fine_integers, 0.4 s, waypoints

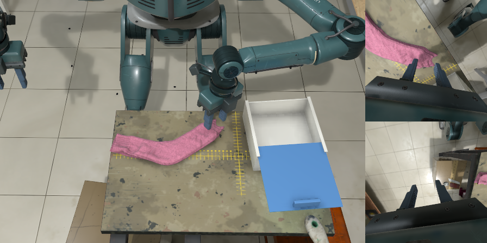R 343 -395 161, 1 -1 -100, -7 100 -1, 46. L 373 116 41, 6 -8 -99, -61 79 -10, 42. Base. Camera 1075 28 994, -59 0 -81, 0 100 0
34318,-39464,16050,-1101,31317,-95,4643,37259,11605,4052,-10046,29383,-1532,4245,0,0,0

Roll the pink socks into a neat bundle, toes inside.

34338,-39439,16056,-930,31330,-68,4643,37083,11262,1482,-9934,29457,-1677,4245,50,-19,4
